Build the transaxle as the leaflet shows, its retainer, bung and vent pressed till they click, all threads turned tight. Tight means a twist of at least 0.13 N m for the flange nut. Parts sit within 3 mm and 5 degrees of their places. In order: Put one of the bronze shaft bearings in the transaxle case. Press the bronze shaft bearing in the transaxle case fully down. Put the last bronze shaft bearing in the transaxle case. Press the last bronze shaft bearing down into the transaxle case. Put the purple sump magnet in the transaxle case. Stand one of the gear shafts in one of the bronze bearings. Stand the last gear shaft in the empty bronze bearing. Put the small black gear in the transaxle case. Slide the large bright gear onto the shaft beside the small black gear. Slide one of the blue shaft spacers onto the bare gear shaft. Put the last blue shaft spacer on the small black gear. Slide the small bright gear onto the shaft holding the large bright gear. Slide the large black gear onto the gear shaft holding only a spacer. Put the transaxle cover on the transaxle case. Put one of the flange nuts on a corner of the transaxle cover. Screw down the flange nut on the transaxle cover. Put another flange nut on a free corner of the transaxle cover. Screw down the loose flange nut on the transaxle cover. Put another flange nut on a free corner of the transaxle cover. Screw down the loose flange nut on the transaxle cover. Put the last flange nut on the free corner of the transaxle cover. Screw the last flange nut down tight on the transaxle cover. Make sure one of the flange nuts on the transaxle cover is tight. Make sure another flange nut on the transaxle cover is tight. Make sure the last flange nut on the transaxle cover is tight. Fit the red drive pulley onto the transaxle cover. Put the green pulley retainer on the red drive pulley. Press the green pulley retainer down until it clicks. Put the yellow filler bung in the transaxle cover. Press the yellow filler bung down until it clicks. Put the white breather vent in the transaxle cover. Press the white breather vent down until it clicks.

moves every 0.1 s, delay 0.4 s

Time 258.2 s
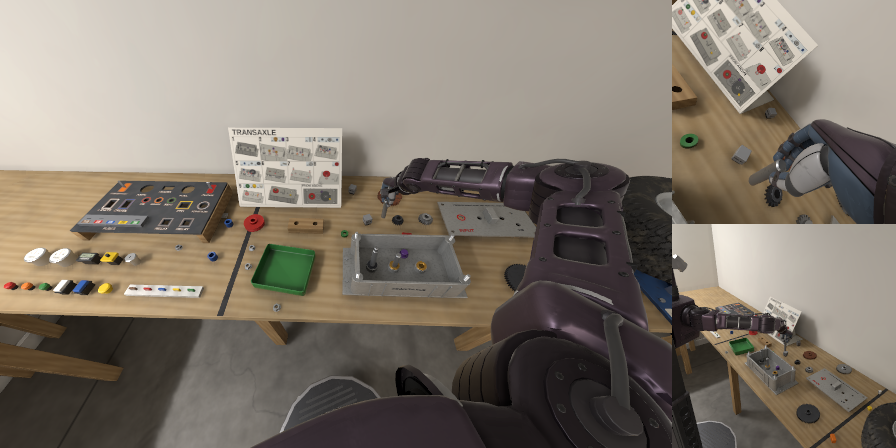C549 R540624379500600500480500598009t512528605i520551605m505548605r491535548l482535543e583553309 E480550

R527508454499507500500
R525516458499507500500
R522518463499506500500
R518517470500505500500
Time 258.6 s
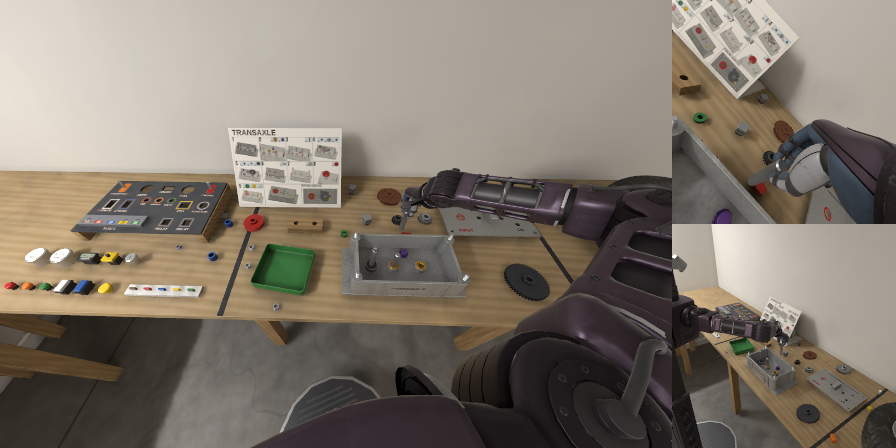C549 R551618360500600501490499599009t512528605i520551605m505548605r491535548l482535543e597552293 E480550

R513515477500504500500
R507513487
R502510494
R500507498
